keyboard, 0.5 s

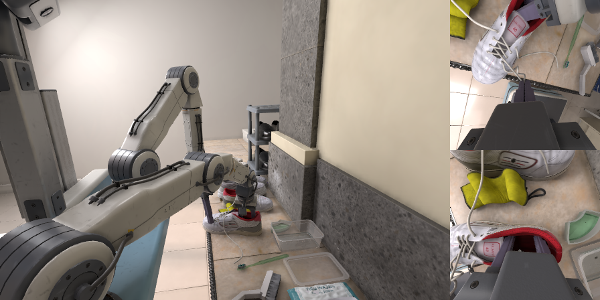R 75 544 820, 6 95 30, 95 3 -30, 39. L -73 492 759, 21 94 -25, 49 -33 -81, 1. Camera 579, -1 27 96, 100 3 0

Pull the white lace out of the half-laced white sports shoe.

R> z2 L> a7 f1 s23 k9 q12 j10 x1
